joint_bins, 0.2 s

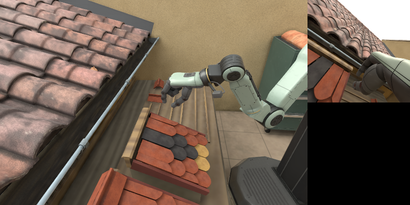R joints -15 27 119 -32 -87 19, 712 56 1085, 42 -17 -89, 83 -31 46, 9, tips 19 36 149, 21 76 150, 8 52 89, -13 48 80. Torso joints 604. Base. Camera 750 624 1468, 4 -83 -55, -99 2 -10

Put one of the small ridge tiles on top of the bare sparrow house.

128 128 129 128 128 128 21 128 128 128 128 128 128 128 128 128 128 128 128 128 137 128 109
